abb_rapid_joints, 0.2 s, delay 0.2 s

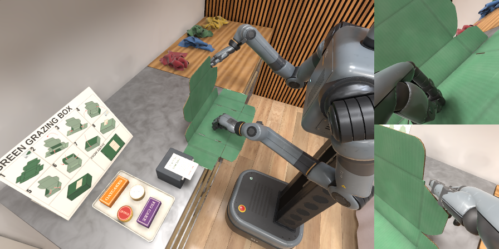R joints 8 23 3 122 52 -92 16, 510 -204 978, -18 43 -89, 96 28 -6, 0, tips 67 95 80, 27 81 105, 6 85 111, -16 79 106. L joints -32 4 -41 110 -50 -22 39, 414 9 816, 45 -13 -88, -84 26 -47, 0, tips 15 -48 120, 24 -52 125, 6 -52 124, -13 -52 121. Torso joints 692. Base. Camera 266 657 1555, 30 -59 -75, -89 -45 -1
T_ROB_R: MoveAbsJ [8.2,23.1,3.4,122.0,52.0,-91.9,16.4], vmax, fine, tool0;
T_ROB_R: g_MoveTo 0.0;
T_ROB_R: Set_thumb [66.8,95.1,79.8];
T_ROB_R: Set_index [27.2,81.0,104.6];
T_ROB_R: Set_middle [5.6,85.2,110.5];
T_ROB_R: Set_ring [-15.8,79.4,105.6];
T_ROB_L: MoveAbsJ [-31.8,4.2,-40.9,109.8,-50.0,-21.9,38.9], vmax, fine, tool0;
T_ROB_L: g_MoveTo 0.0;
T_ROB_L: Set_thumb [15.1,-47.6,120.0];
T_ROB_L: Set_index [23.9,-51.6,124.8];
T_ROB_L: Set_middle [5.6,-51.6,124.3];
T_ROB_L: Set_ring [-13.0,-51.8,121.0];
Set_torso [692.1];
Set_base [0.0,0.0,0.0];

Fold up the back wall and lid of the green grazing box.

T_ROB_R: MoveAbsJ [-2.5,24.7,8.9,131.0,65.8,-97.7,3.0], vmax, fine, tool0;
T_ROB_R: Set_thumb [66.6,95.2,79.8];
T_ROB_R: Set_index [27.3,79.9,104.3];
T_ROB_R: Set_middle [5.6,85.1,110.5];
T_ROB_R: Set_ring [-16.0,79.3,105.6];
T_ROB_L: MoveAbsJ [-31.4,4.3,-40.6,109.0,-49.5,-21.9,38.9], vmax, fine, tool0;
T_ROB_L: Set_thumb [20.1,-68.6,108.6];
T_ROB_L: Set_index [22.9,-33.9,116.0];
T_ROB_L: Set_middle [5.6,-42.0,119.9];
T_ROB_L: Set_ring [-13.5,-52.5,121.1];
